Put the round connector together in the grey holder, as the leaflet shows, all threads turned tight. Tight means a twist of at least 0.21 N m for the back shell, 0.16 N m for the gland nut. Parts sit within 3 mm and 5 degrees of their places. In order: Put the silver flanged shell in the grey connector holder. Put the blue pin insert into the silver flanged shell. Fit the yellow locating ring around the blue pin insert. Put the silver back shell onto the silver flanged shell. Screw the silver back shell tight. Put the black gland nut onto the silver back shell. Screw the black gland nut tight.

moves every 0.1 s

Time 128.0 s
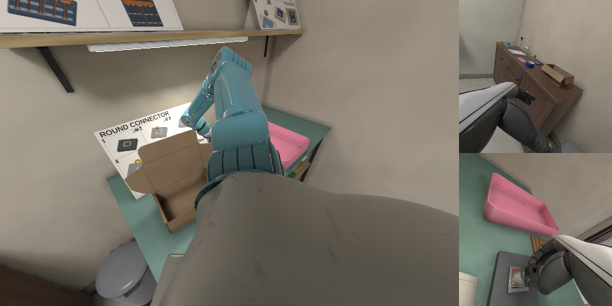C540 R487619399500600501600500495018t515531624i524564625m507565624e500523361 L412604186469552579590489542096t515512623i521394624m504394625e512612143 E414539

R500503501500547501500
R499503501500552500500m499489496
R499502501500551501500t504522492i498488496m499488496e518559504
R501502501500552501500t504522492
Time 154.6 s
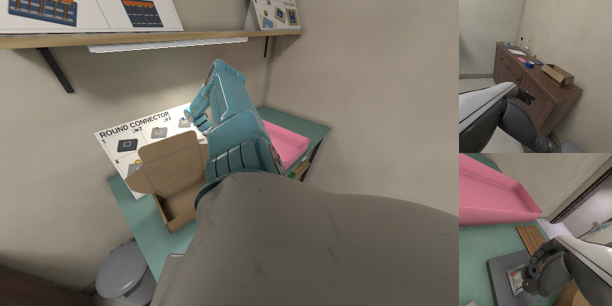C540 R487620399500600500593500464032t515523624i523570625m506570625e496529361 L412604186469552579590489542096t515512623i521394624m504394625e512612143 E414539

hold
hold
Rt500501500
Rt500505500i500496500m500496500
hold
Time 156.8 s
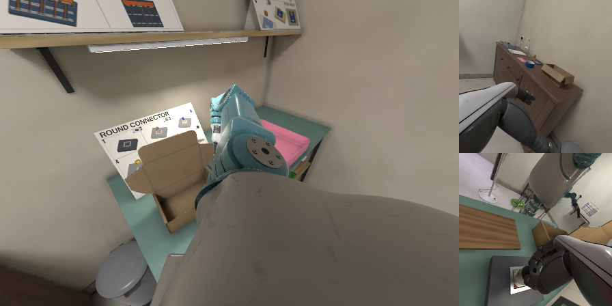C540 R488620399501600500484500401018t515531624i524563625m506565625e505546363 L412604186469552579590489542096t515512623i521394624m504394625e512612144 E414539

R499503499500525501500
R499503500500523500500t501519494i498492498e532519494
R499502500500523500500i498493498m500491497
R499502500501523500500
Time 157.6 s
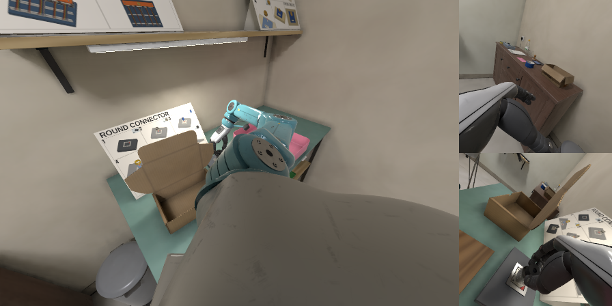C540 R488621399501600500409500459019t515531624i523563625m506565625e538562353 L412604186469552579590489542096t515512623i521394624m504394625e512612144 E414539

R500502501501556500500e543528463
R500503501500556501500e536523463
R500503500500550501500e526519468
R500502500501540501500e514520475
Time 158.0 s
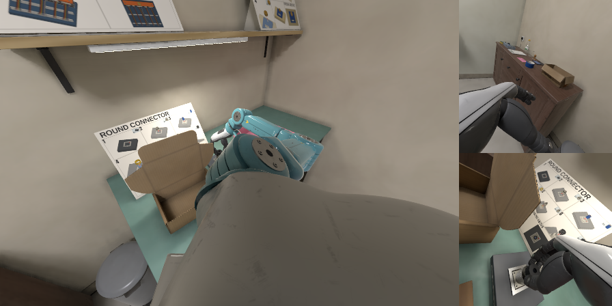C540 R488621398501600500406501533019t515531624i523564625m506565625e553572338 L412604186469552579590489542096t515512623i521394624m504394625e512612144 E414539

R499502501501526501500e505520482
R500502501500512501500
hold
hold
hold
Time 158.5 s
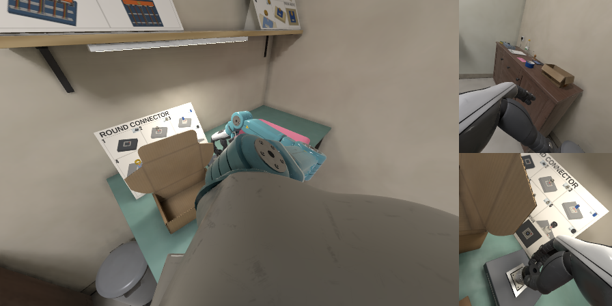C540 R488620398499600500413500549019t515531624i523564625m506565625e555576334 L412604186469552579590489542096t515512623i521394624m504394625e512612144 E414539

Rt501510497i499496499m500495498
R500501501t500499500i500499500m500499500
Ri500501500m500501500
R500500500t500499500i500502500m500502500
Rt500499500i500502500m500503500
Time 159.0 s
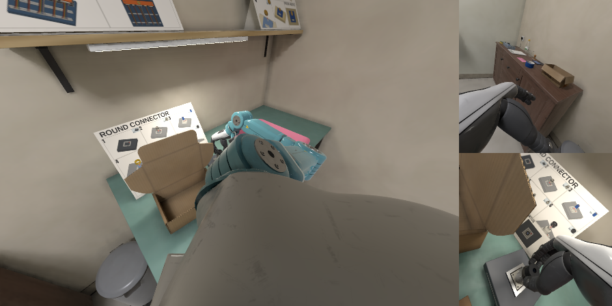C540 R488620398500600500413500549023t515528624i524566625m506567625e555576333 L412604186469552579590489542096t515512623i521394624m504394625e512612143 E414539

R499499500501498500500t500498500i500503500m500503500
R499499501501489500500t500495500i500505500m500504500
R500500501500477500500m500502500
R500501501499463499500i500502500
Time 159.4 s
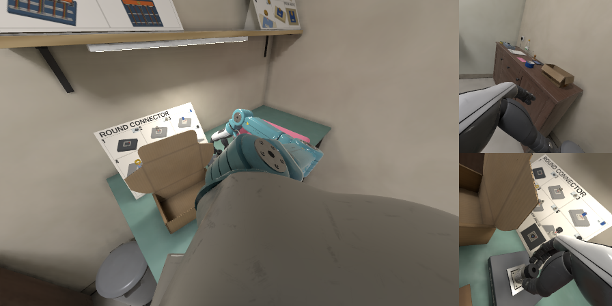C540 R488620399500600500403500526032t515524624i524571625m506571625e553575336 L412604186469552579590489542096t515512623i521394624m504394625e512612143 E414539

R500500500500453499500
R499499500500450500500
R499500501500449500500
R499500501500449500500
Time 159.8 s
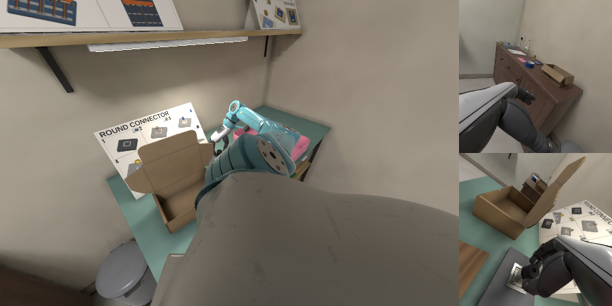C540 R488620399500600500412500453032t515523624i524571625m506571625e540569349 L412604186469552579590489542096t515512623i521394624m504394625e512612143 E414539

R499500500500449500500
R499501500500450499500
R499500500501452499500
R500499501501456500500
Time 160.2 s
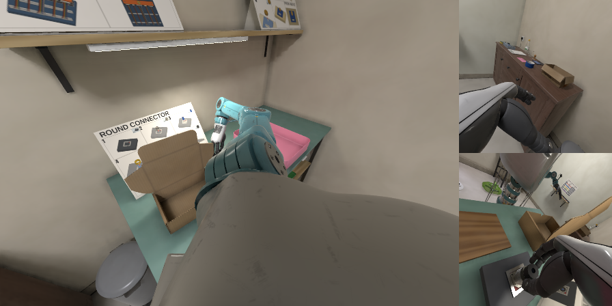C540 R487620398499600500465500406032t515523624i524571625m506571625e520559359 L412604186469552579590489542096t515512623i521394624m504394625e512612143 E414539

R501499501500459499500e462490506
R501499501500459499500
R500500500501455499500
R499500500501451500500e492489503
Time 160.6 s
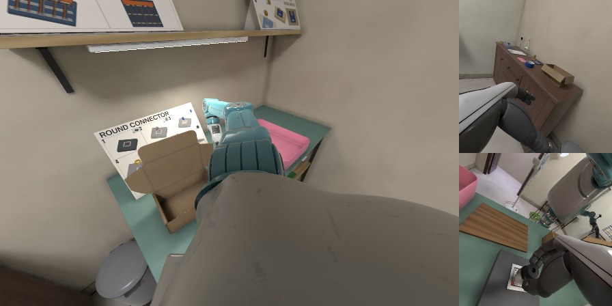C540 R487620399500600501529501404032t515523624i524571625m506571625e508556362 L412604186469552579590489542096t515512623i521394624m504394625e512612143 E414539

R499500500500449500500e496476504
R499500500500449500500
R500501499500449499500
R500501498500453499500
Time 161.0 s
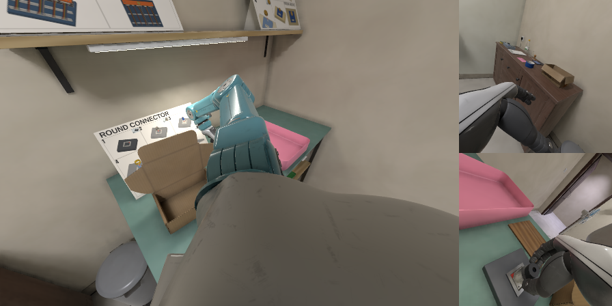C540 R487620399501600501588500452032t515523624i524571625m506571625e504540363 L412604186469552579590489542096t515512623i521394624m504394625e512612143 E414539

R501499499499462500500
R501499500499473500500
R500500500500486500500
hold
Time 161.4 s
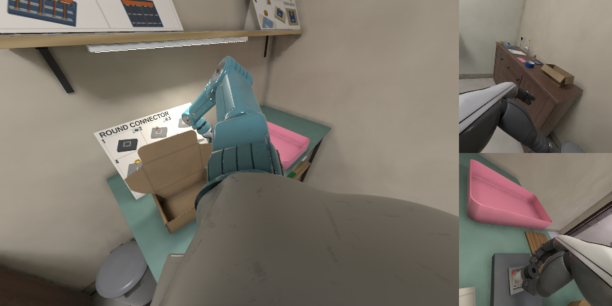C540 R487620398500600500599500484032t515523624i524571625m506571625e501528362 L412604186469552579590489542096t515512623i521394624m504394625e512612143 E414539

hold
Rt500501500i500499500m500499500
Rt500505500i500495500m500495500
hold
Rt500505500i500495500m500495500
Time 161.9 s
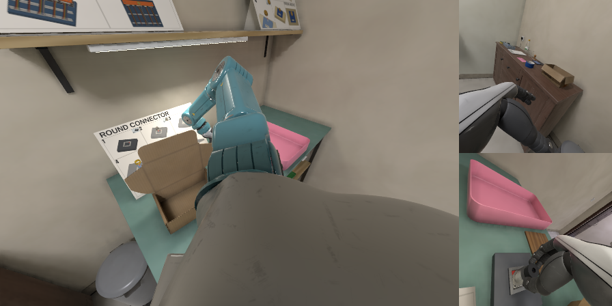C540 R487620399500600500599500483024t515527624i524566625m506566625e501528362 L412604186469552579590489542096t515512623i521394624m504394625e512612143 E414539

Rt500504500i500495500m500495500
Rt500501500i500499500m500499500
Rt501515496i499493498m500494497
Rt503527490i498488496m499489495
Rt503528489i498487495m499488494
R500500500500509500500t503526490i498486495m499487495
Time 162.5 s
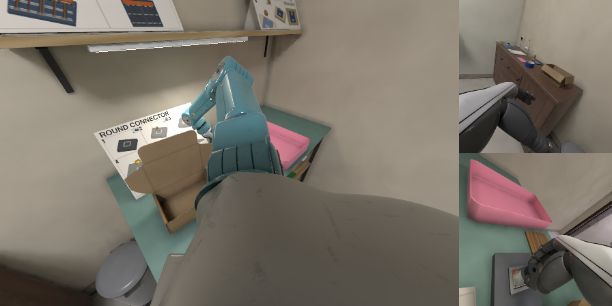C540 R487620399500600500599500483018t515531624i524564625m506564625e501528362 L412604186469552579590489542096t515512623i521394624m504394625e512612143 E414539

R500501500500521501500t502524491
R499502501500534501500t502523492i498487496m500488496
R500502502500545500500t503522492i498488496m500489496
R501502501500551500500t503520493i498489497m500490496e514558499
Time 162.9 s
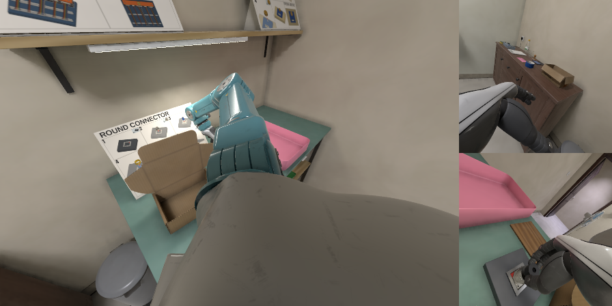C540 R487620399500600500580500440018t514531624i524564625m506564625e505542363 L412604186469552579590489542096t515512623i521394624m504394625e512612144 E414539

R503503500500554500500t503518494i498490497
R499503499500549500500t503517494m500491496
R500503499500538500500t503516495m500491497
R500502500500530500500i498491498m500492497
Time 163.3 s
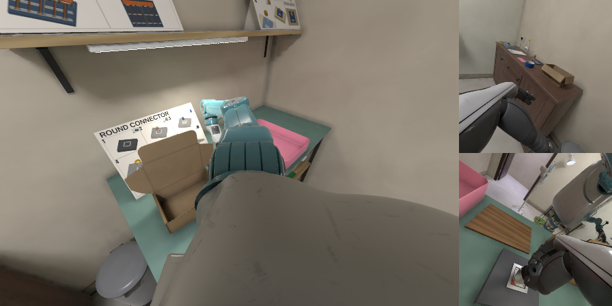C540 R487621399500600500524500403018t515530624i524563625m506563625e506553362 L412604186469552579590489542096t515512623i521394624m504394625e512612143 E414539

R500502500500527500500t503518494m500492497
R500502500500524500500t503519494i498491497m500491497e507490501
R501502500500520500500e500483503
R499503499500517500500e493478502
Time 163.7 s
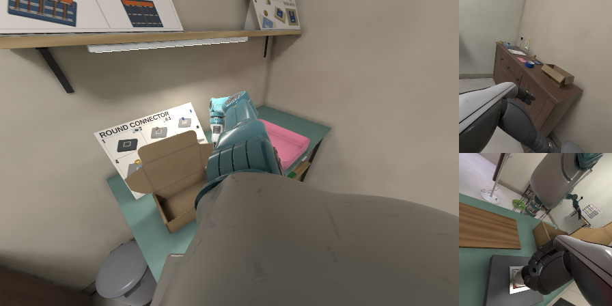C540 R487621399500600500489500401018t515530624i523563625m506563625e508549363 L412604186469552579590489542096t515512623i521394624m504394625e512612143 E414539

R499502500500516500500e489478501
R500502500500516500500
R500502501500516500500
R500502500501517500500
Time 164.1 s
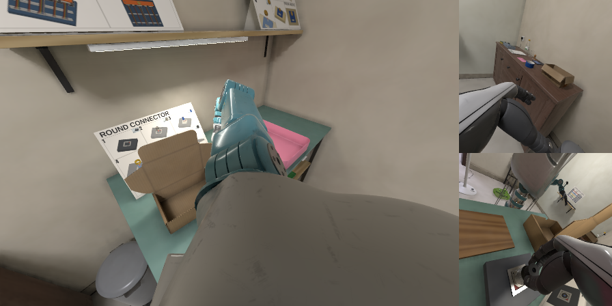C540 R487620399500600499465499406018t515530624i523564625m506563625e505541363 L412604186469552579590489542096t515512623i521394624m504394625e512612144 E414539

R500502500501525500500
R500502500500535500500
R500502500500542500500
R500502500500548500500e492470495
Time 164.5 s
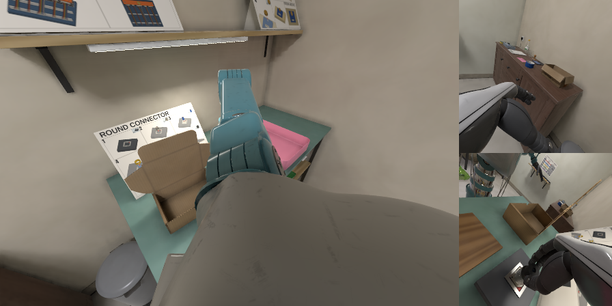C540 R487620399500600500426500433018t515530624i523563625m506563625e503531362 L412604186469552579590489542096t515512623i521394624m504394625e512612143 E414539

R501502500500553500500
R501502500500555500500
R501502500500552500500
R501502500500543499500
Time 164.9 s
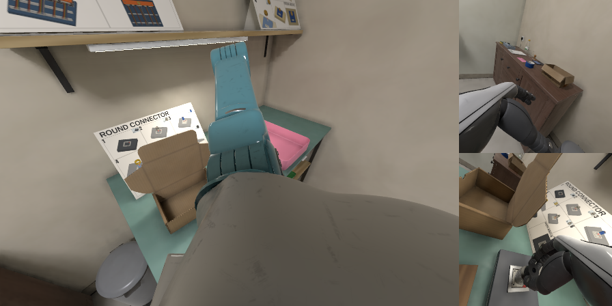C540 R487620399499600500400499504018t515530624i523563625m506563625e501518359 L412604186469552579590489542096t515512623i521394624m504394625e512612144 E414539

R501502499500531499500
R501502499500516499500
R501502500500505500500
hold
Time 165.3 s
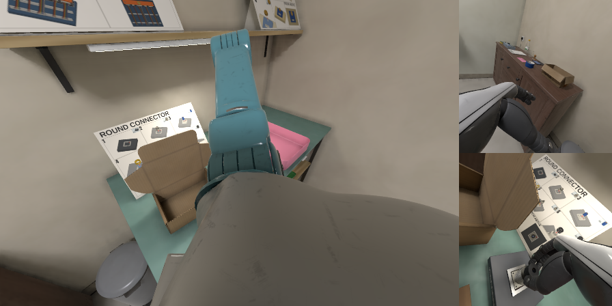C540 R487620399500600500405500532018t515530624i523563625m506563625e502513358 L412604186469552579590489542096t515512623i521394624m504394625e512612144 E414539

Rt501519494m500492497
Rt500513496i499494498m500495498
Rt500503500i500499500m500499500
R501501500t500499500i500501500m500501500
Rt500499500i500502500m500501500
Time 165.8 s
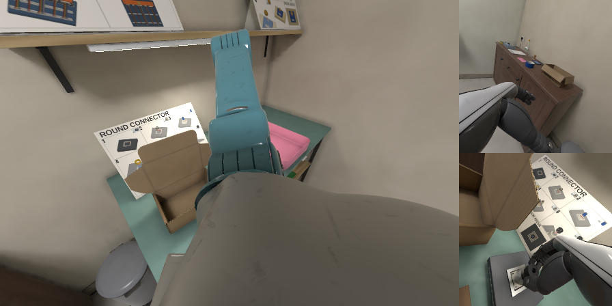C540 R487620399499600500405499532022t515528625i524565625m506564625e502513358 L412604186469552579590489542096t515512623i521394624m504394625e512612143 E414539

R501500499t500499500i500502500m500502500
R501499499t500498500i500502500m500503500
R501499500500496500500t500496500i500504500m500506500
R500500500500485500500i500504500
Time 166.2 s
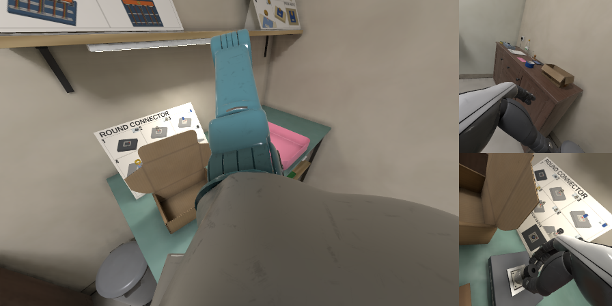C540 R488620399500600500404500527029t515525624i524568625m506569625e502513358 L412604186469552579590489542096t515512623i521394624m504394625e512612143 E414539

R500500500500472500500m500503500
R499500501500458500500
R499501500500448500500e500530509
R500501500500445499500
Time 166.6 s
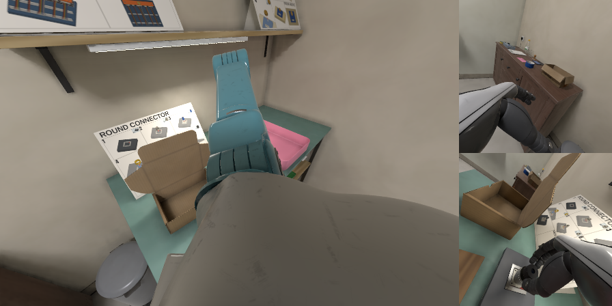C540 R487620398499600500408499462032t515524624i524570625m506570625e502523361 L412604186469552579590489542096t515512623i521394624m504394625e512612143 E414539

R501500500500447499500
R501500500500453500500
R501500500500458500500
R501500501500466499500
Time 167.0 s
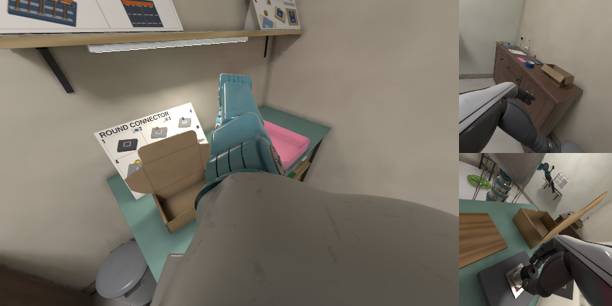C540 R487620398499600500453500412032t515524624i524570625m506570625e503536363 L412604186469552579590489542096t515512623i521394624m504394625e512612143 E414539

R501500501500477499500
R500500501500484500500
R500500500500486500500
R500501500500486500500
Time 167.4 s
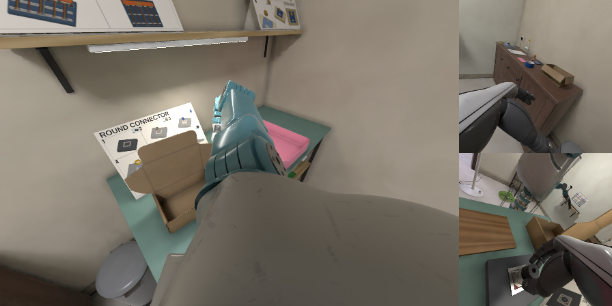C540 R487620399500600500477500403032t515524624i524570625m506570625e505543363 L412604186469552579590489542096t515512623i521394624m504394625e512612143 E414539

R499500500501487500500
R500500501501487500500e494503499
R499499500500486500500
R499500500500480499500e482499499 Le499500500
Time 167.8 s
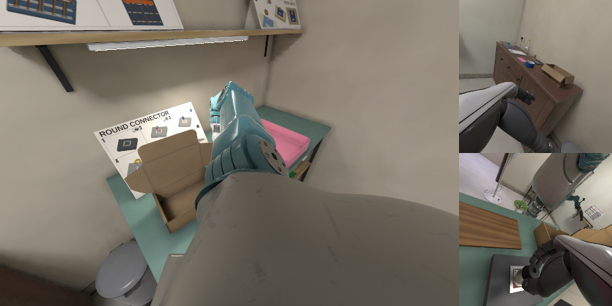C540 R488619399500600501498501400032t515524624i524570625m506570625e504544363 L412604186469552579590489542096t515512623i521394624m504394625e512612143 E414539

R499500500500464500500
R500502498499449500500
R498500499500445500500
R499499500501445500500
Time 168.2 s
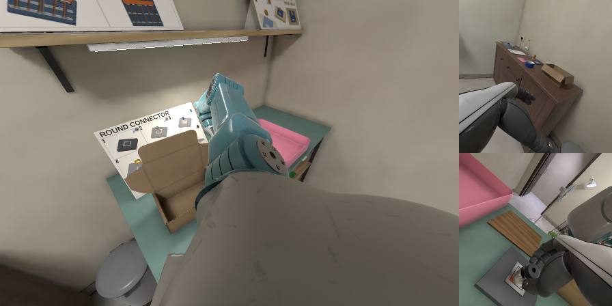C540 R487620399499600500565501424032t515524624i524570625m506570625e496538362 L412604186469552579590489542096t515512623i521394624m504394625e512612143 E414539

R500499500500445499500
R500500500500449499500
R500500500500459500500
R500499499500472500500
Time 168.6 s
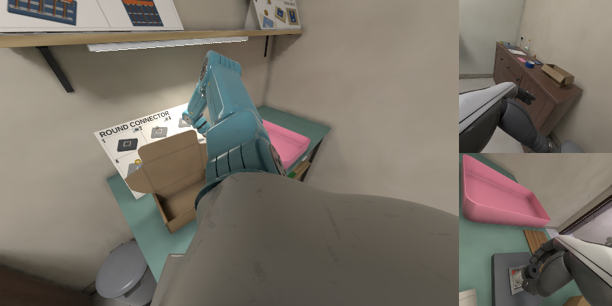C540 R487620399500600500599500483032t515524624i524570625m506570625e493525360 L412604186469552579590489542096t515512623i521394624m504394625e512612143 E414539

R500499500500486500500
R500500500
hold
hold
Rt500505500i500497500m500496500
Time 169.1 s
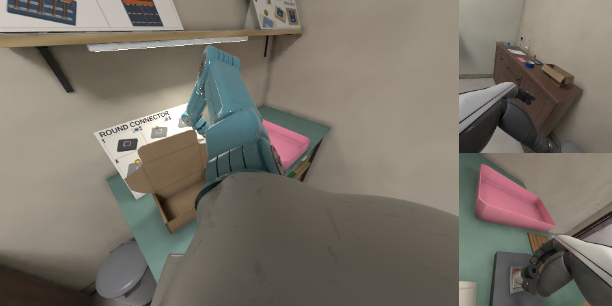C540 R487620399500600500600500491032t515524624i524570625m506570625e493522359 L412604186469552579590489542096t515512623i521394624m504394625e512612143 E414539

Rt500506500i500491500
Ri500496500m500495500
Rt500505500i500496500m500495500
Rt500499500i500501500m500495500
Rt500504498i500498499m500499499
Rt502518494i499491497m500493496
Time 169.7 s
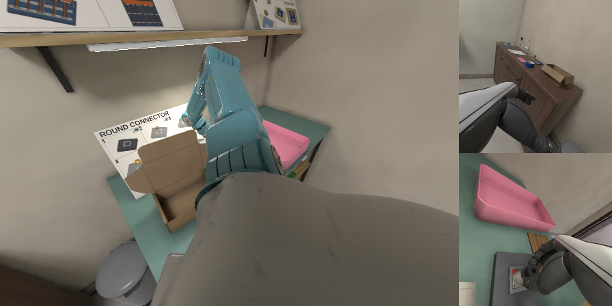C540 R487620399500600500600500490022t515528624i524565625m506565625e493522359 L412604186469552579590489542096t515512623i521394624m504394625e512612143 E414539

Rt503526491i498488496m500490495
R500500500500504500500t503525491i498488496m499489495
R500501500500514500500t502525491i498487496m499489495
R500502501500526500500m499488495
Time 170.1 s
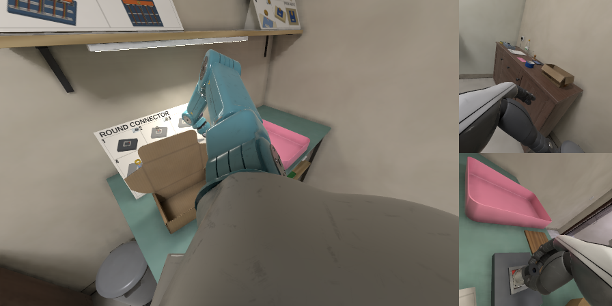C540 R487620399500600500597500476018t514531624i524564625m506564624e493524360 L412604186469552579590489542096t515512623i521394624m504394625e512612143 E414539

R500502501500538500500
R500503500500546500500t504525490
R501503500500549500500t505528489i497486496m500487495
R501502500500549500500t506530488i497485495m500486494
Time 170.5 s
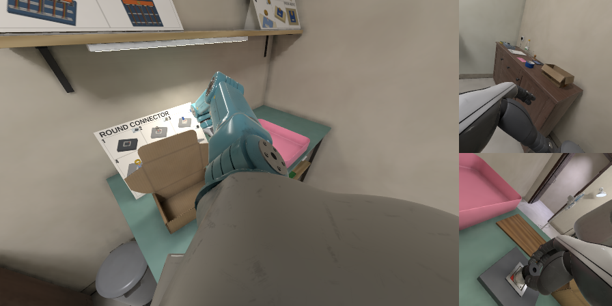C540 R487620399500600500561500421018t513531623i524563625m505564624e496537362 L412604186469552579590489542096t515512623i521394624m504394625e512612143 E414539

R501502499500549500500
R500502500500545501500t506528489
R500502500500537501500t506527489i498487495m500488495
R500502500500527500500t505526490
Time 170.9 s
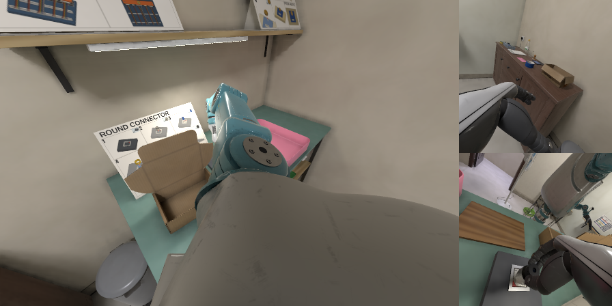C540 R488620399500600500504500400018t514531624i524563625m506564624e499544363 L412604186469552579590489542096t515512623i521394624m504394625e512612143 E414539

R500502500500518500500t505525491i498488496m500489496
R500502500500512500500i497488496
R500502500501509500500t506524491
R499503499500509500500
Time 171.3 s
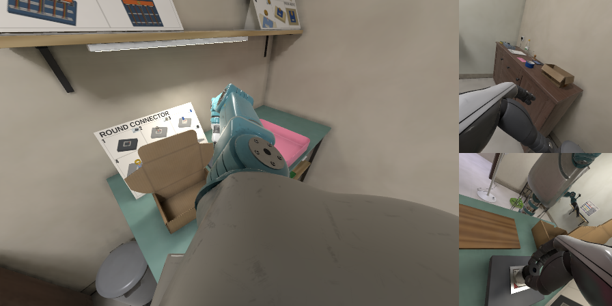C540 R488620399500600500486500401018t513531624i524563625m506564625e503545363 L412604186469552579590489542096t515512623i521394624m504394625e512612144 E414539

R499503498500509501500e505496501
R500502499500509500500e500491500 Le500499500
R500502500501509500500
R500501501500511500500
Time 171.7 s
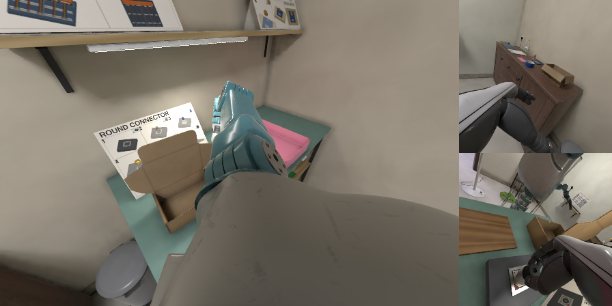C540 R488621399500600500473500404018t513531624i524563624m506564625e504543363 L412604186469552579590489542096t515512623i521394624m504394625e512612144 E414539

R500502500500511500500
R500502500501510500500
R499502500501509500500
R499502500500509500500
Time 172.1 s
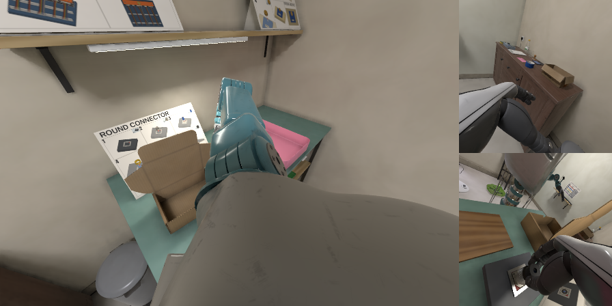C540 R488621399500600500460500408017t512531623i524562624m506565625e503540363 L412604186469552579590489542096t515512623i521394624m504394625e512612144 E414539

R500502501500510500500t509524491i498490497m500488495
R500502501500510500500
R499502500500510500500
R500502500501509500500
